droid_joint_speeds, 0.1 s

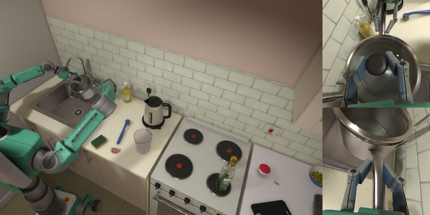R joints 121 26 37 74 9 -34 76, 703 -162 227, 36 71 -60, 92 -17 36, 21. L joints 93 16 102 65 109 51 -41, 693 -30 285, 29 -77 -57, -96 -21 -21, 37. Torso joints 381. Base. Camera -373 -886 1265, 69 14 -71, 24 -97 5

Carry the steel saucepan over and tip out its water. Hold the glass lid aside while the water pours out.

[-0.30, 0.00, 0.18, 0.09, -0.11, 0.60, -0.57, 1.00, -0.48, 0.02, 0.27, -0.14, 0.13, -0.18, -1.21, 1.00, 0.000, 0.000, 0.000, 0.00]
